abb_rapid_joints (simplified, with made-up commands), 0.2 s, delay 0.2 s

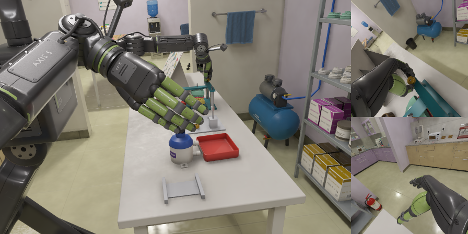R joints 93 80 -61 142 55 -106 141, 418 -344 328, 73 18 -66, 24 -97 0, 96, tips 15 -12 123, 21 106 124, 4 106 125, -13 107 122, -28 104 102. L joints 88 36 -90 41 53 -79 78, 654 482 123, 0 1 -100, -34 -94 -1, 17, tips 10 -30 124, 27 -60 125, 11 -65 125, -9 -42 62, -21 -41 56. Torso joints 434. Base. Camera 355 -784 497, 9 91 -41, 99 -13 -6
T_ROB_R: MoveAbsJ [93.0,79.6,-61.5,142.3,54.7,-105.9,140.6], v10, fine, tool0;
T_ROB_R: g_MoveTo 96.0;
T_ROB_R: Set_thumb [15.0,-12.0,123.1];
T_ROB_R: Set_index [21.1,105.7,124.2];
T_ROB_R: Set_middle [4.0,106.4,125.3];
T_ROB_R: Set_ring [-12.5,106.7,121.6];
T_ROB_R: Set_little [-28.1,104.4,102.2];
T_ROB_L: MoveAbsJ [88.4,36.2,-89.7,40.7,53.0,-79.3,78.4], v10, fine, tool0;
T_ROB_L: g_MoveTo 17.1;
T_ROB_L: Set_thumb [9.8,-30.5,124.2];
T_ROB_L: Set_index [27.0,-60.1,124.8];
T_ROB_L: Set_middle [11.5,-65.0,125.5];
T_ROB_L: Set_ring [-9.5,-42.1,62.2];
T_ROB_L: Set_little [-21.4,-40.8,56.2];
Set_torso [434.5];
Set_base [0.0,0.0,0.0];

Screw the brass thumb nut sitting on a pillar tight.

T_ROB_R: Set_thumb [14.9,-12.0,123.1];
T_ROB_R: Set_index [21.1,105.6,124.2];
T_ROB_R: Set_ring [-12.6,106.7,121.6];
T_ROB_L: MoveAbsJ [88.4,36.3,-89.7,40.8,53.0,-79.3,78.4], v10, fine, tool0;
T_ROB_L: g_MoveTo 25.1;
T_ROB_L: Set_thumb [8.3,-26.1,124.4];
T_ROB_L: Set_index [30.4,-63.6,124.8];
T_ROB_L: Set_middle [10.8,-69.6,125.7];
T_ROB_L: Set_ring [-9.5,-42.1,61.8];
T_ROB_L: Set_little [-21.2,-40.8,56.2];
Set_base [0.0,-0.1,0.0];
